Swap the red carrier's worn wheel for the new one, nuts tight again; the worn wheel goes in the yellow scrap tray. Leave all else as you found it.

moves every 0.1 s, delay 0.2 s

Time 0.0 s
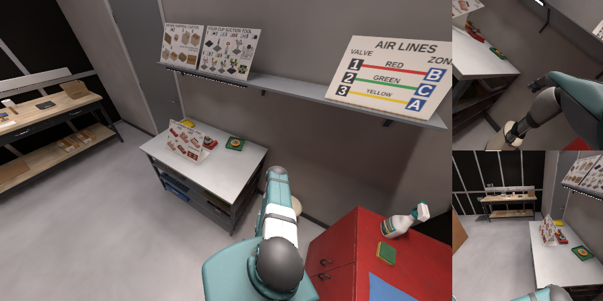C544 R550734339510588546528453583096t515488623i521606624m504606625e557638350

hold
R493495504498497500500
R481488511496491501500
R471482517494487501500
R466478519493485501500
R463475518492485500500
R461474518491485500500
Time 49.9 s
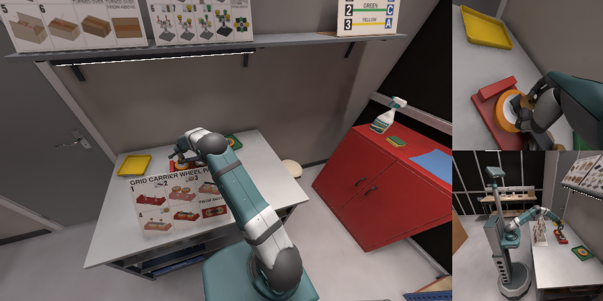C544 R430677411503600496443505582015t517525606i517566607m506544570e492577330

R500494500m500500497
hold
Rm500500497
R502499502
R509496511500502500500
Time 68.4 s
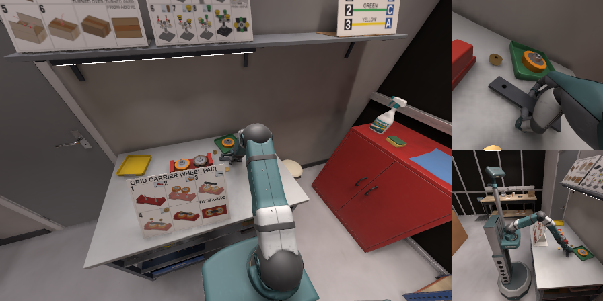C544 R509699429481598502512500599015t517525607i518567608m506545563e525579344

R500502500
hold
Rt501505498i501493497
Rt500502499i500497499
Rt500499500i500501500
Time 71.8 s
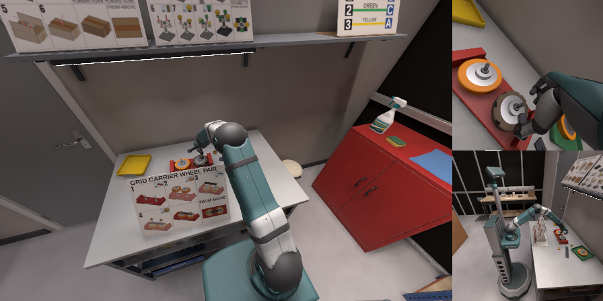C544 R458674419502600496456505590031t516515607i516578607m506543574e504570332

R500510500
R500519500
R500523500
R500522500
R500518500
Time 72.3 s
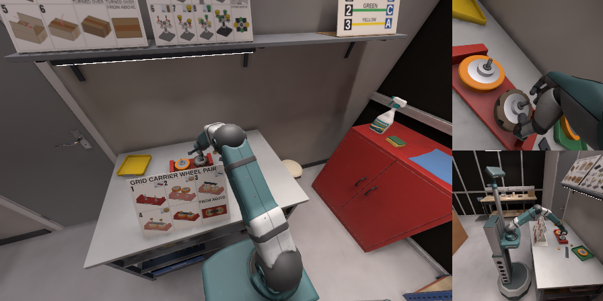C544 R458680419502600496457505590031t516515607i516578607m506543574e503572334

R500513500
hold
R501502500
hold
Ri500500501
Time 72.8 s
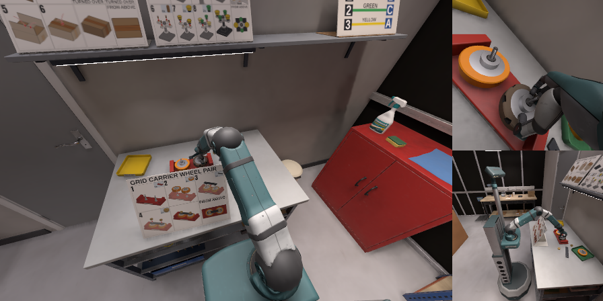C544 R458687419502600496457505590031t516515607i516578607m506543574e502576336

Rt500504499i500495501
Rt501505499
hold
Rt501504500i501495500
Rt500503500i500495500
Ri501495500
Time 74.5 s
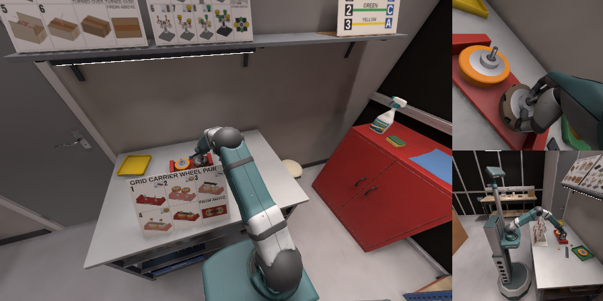C544 R458686419502600495457505590017t517524606i517569608m506544569e502576336

R500470500
R500464500i502485493m500500497
R500464499
R500470499
R500483500m500501499
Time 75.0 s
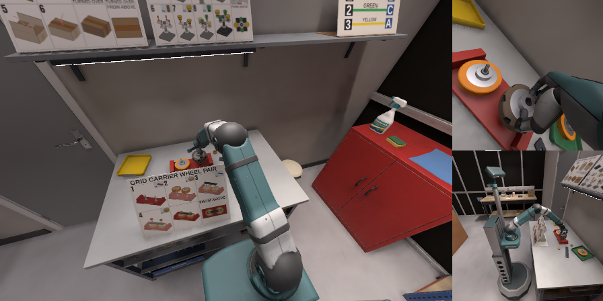C544 R458674419502600496457505590017t517524606i517569608m506544565e504569332

hold
R500498500
hold
hold
hold
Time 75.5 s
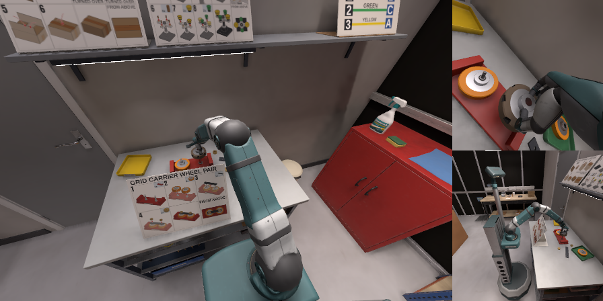C544 R458666419502600496457505590018t517524606i517569608m506545563e505566329

R505485495
R511470489
R516460481500501500500
R518459476
R519461472500501500500
R521463469499501500500
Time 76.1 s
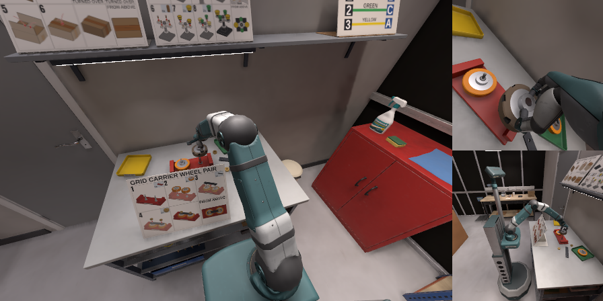C544 R462655415502600496457505590018t517524606i517569608m506545563e509557323

R522465466499501500500
R522467465499501500500
R523469464499501500500
R523470463499501500500
R523471461499501500500
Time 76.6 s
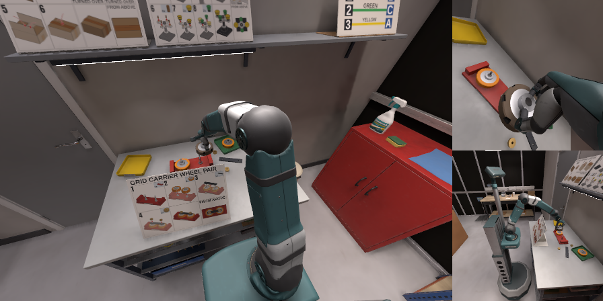C544 R473636398502600496459504591018t517524606i517569608m506545563e519542303

R523473461499502500500
R523475461
R522477462499501499500
R520480468499501499500
R516484475499501500500
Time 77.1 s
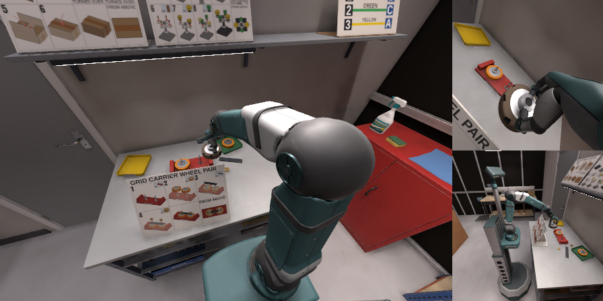C544 R486622377501600496462504592018t517524606i517569608m506545563e531534278

R509491486499501500500
hold
R500499500
hold
hold
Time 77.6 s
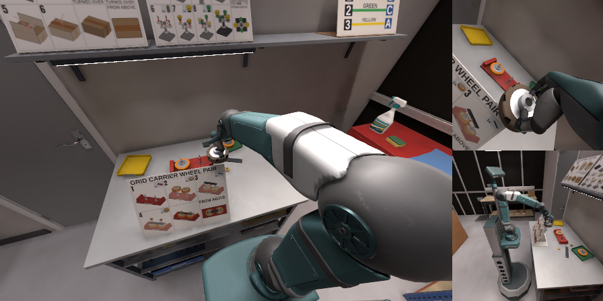C544 R492615366501600496463504593018t517524606i517569608m506545563e536534265

hold
B500500501
B499500505
B499500513
R500499499t500512496i503485492 B498500520
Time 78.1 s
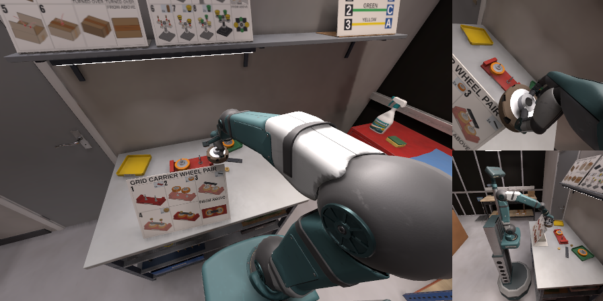C544 R492615366502600495463505593018t517524606i517569608m506545563e536534265

B497500527
B496500533
R500499499 B495500539
B494500545
B494500550
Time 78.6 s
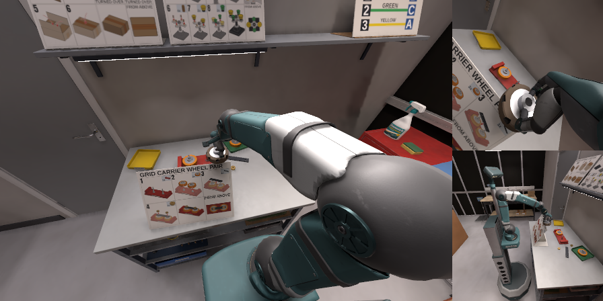C544 R492615366502600495463505593018t517524607i517569608m506545563e536534264

B493500556
R499499500 B493500561
B492500565
B492499569
B491499573
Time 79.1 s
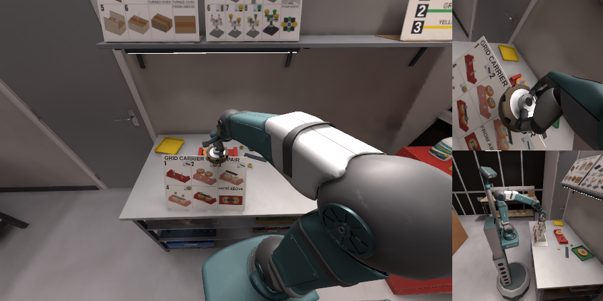C544 R492615366502600495463505593018t517524607i517569608m506545563e536534265

B491499576
B490499578
B490499581
R500498499 B490499582
B490499584
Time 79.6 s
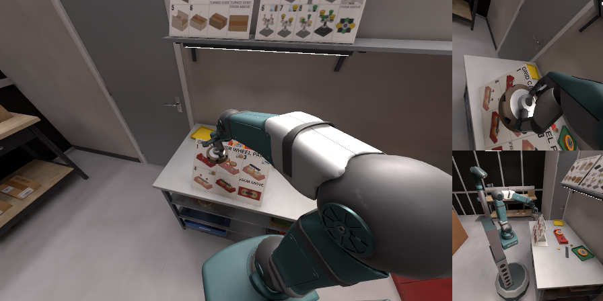C544 R492615366502600495463505593018t517524607i517569608m506545563e536534265

B490499584
B490499584
B489499584
B490499583
B490499581
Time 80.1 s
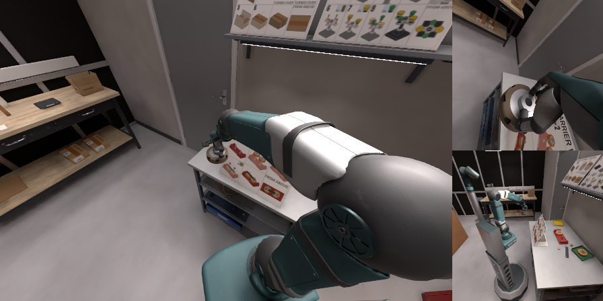C544 R492615366502600495463505593018t517524607i517569608m506545563e536534265

B490499579
B491499576
B492499573
B492499569
B492499565
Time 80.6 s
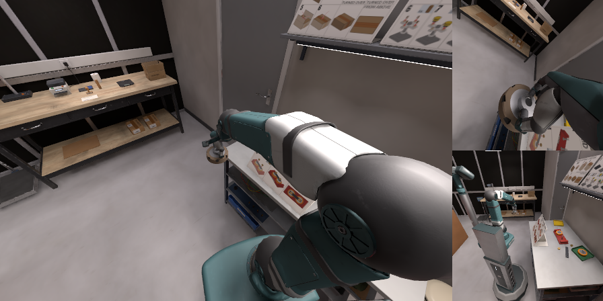C544 R492615366502600495463505593018t517524607i517569608m506545563e536534265

B492499560
R500499500 B493499555
B494499550
B495500545
R500499500 B496500539
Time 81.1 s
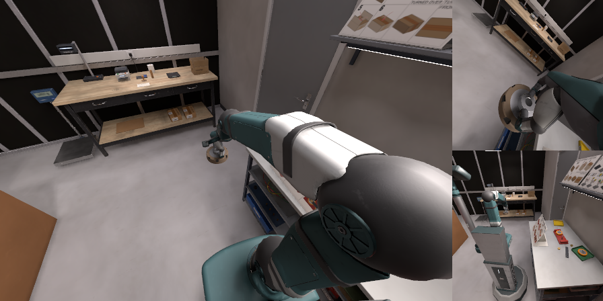C544 R492615366502600495463505593018t517524607i517569608m506545563e536534265

B496500533
B497500527
B498500520
R501499500 B498500514
B499500507
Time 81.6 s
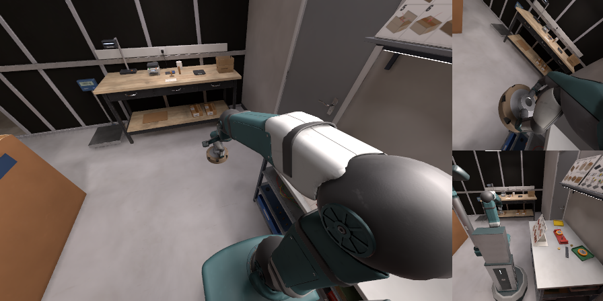C544 R492615366502600495463505593018t517524607i517569608m506545563e536534265

B502500502
B509500500
B519500500
B529500501
B537500502
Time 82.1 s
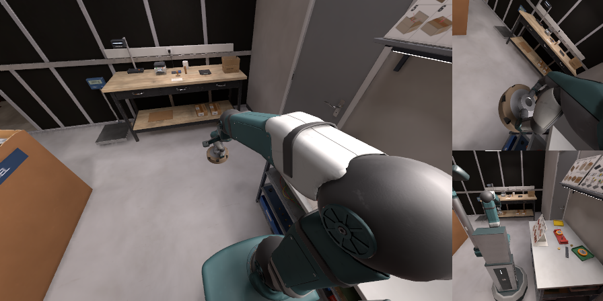C544 R492615366502600496463505593018t517524607i517569608m506545563e536534265

B544500502
R500499501 B551500502
B557500502
B562500502
B565500502
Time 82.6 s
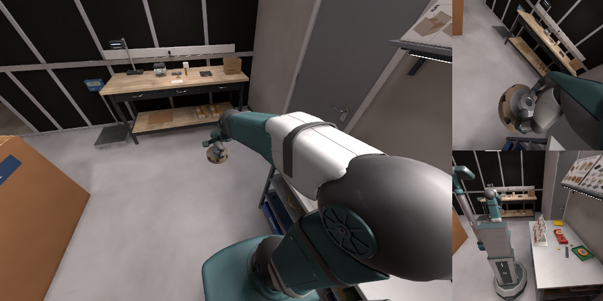C544 R492615366502600496463505593018t517524607i517569608m506545563e536534265

B568500501
B569500501
B569500501
B568500501
B565500501
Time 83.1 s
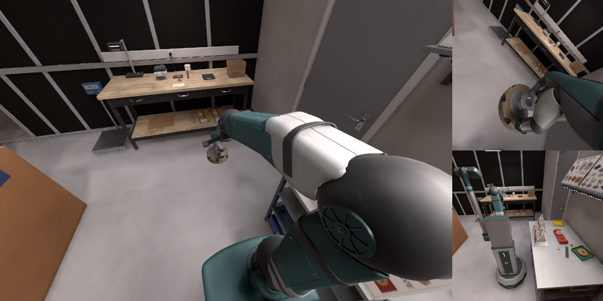C544 R492615366502600495463505593018t517524607i517569608m506545563e536534265

B561500501
B555500501
B549500501
B541500500
B534500500
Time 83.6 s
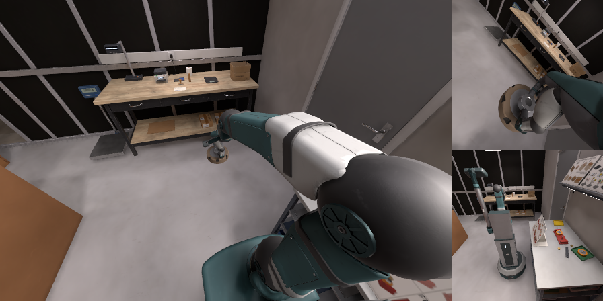C544 R492615366502600495463505593018t517524607i517569608m506545563e536534264

B525500500
B516500501
B507500500
B502500496
B501500490
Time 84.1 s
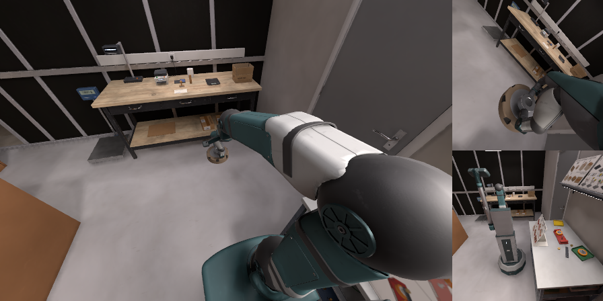C544 R492615366502600495463505593018t517524607i517569608m506545563e537534264

B502500483
B502500476
B503500469
B504500464
R501499501 B505500459
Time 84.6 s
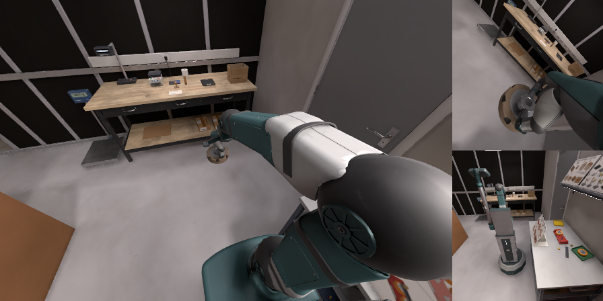C544 R492615366502600495463505593018t517524607i517569608m506545563e536534264

B506500453
B507500447
B507500442
B508500437
B508499432
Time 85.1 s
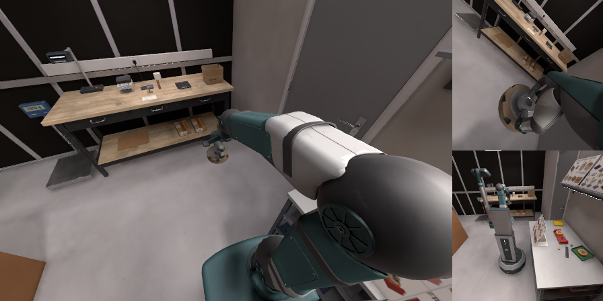C544 R492615366502600495463505593018t517524607i517569608m506545563e536534265

B509499428
R501499500i503484491 B509499426
B510499423
B510499420
B510499419
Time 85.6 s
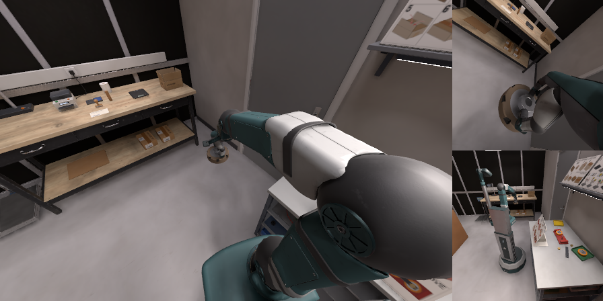C544 R492615366502600495463505593018t517524607i517569608m506545563e536534265

B510499418
B510499416
R501499500500500500500 B510499416
B511499417
B511499418
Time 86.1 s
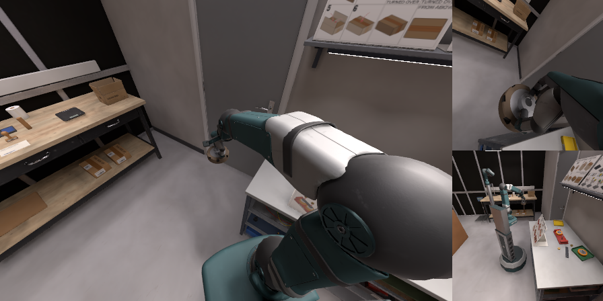C544 R493615366502600495463505593018t517524607i517569608m506545563e536534265

B510499418
B509499420
B509499423
B509499426
B509499430
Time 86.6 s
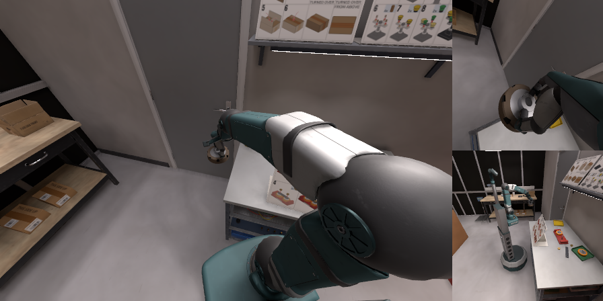C544 R493615366502600495464505593018t517524607i517569608m506545563e536534265

B508499434
B508499438
B507499442
R500499500 B506499448
B505499454
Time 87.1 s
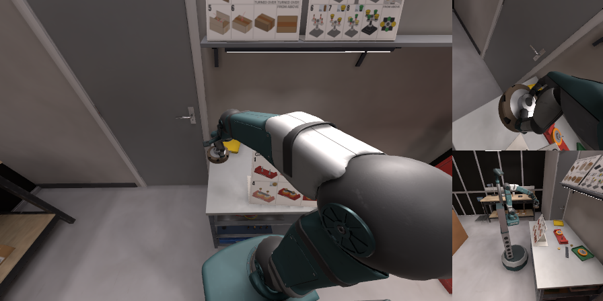C544 R493615366502600495464505593018t517524607i517569608m506545563e536534265

B505499459
R500499500 B504499465
R499499500 B504499472
B503499478
B502499485
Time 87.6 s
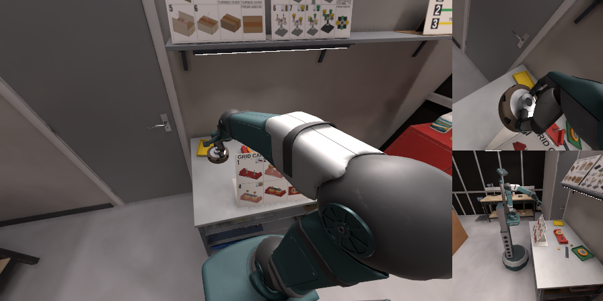C544 R493615366502600495463505593018t517524607i517569608m506545563e536534265

B500499492
hold
hold
hold
R500499500
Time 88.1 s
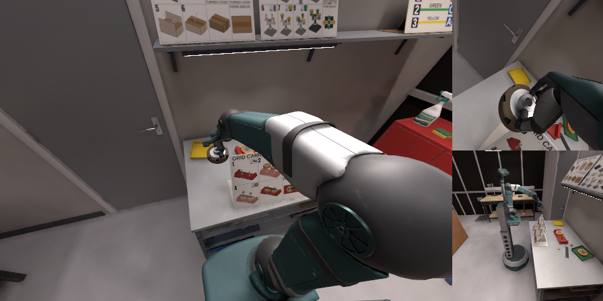C544 R492615366502600495463505593018t517524607i517569608m506545563e536534265

hold
hold
hold
R495508513 B500500500
R490518527
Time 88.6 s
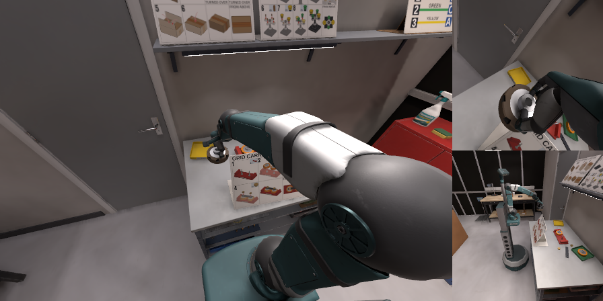C544 R492615366502600495463505593018t517524607i517569608m506545563e536534265

R486526538
R484528541
R484528541
R484529542
R484529543
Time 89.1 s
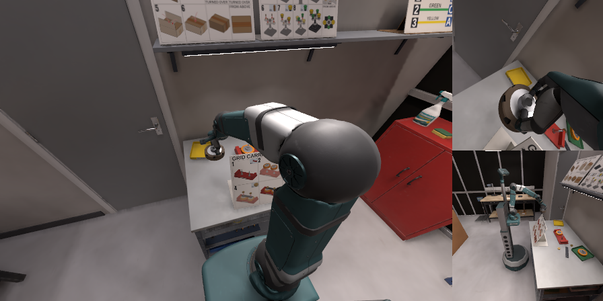C544 R487625380502600495463506593018t517524607i517569608m506545563e529535283

R484529543
R484529542
R484529542
R483529543
R483529543
